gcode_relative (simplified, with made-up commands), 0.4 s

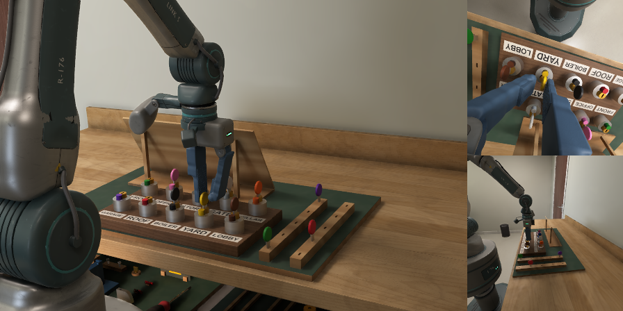R 405 138 90, -1 1 -100, -34 94 2, 18. Camera -228 -723 498, 61 74 -30, 76 -65 -5

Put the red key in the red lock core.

G91 G1 X9.5 Y-20.2 Z27.3
